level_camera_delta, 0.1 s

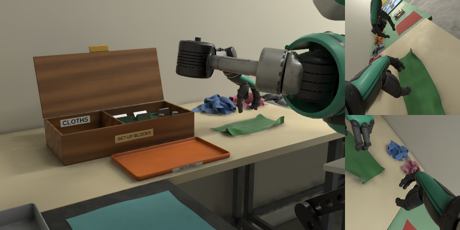R 481 324 1490, 1 100 0, -78 1 63, 35, tips 15 22 124, 23 72 125, 6 72 125, -10 40 66, -21 40 59. L 267 360 1363, 0 100 0, -79 0 -61, 55, tips 15 -12 124, 24 -82 125, 6 -82 125, -10 -40 66, -21 -39 60. Base. Camera 434, 0 27 96, 100 1 0

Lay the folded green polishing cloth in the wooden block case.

R504498503500499500500t500500500i500500500m500500500r500500500l500500500 L502499503501506500499t500499500i500501500m500501500r500500500l500499500 B500500500
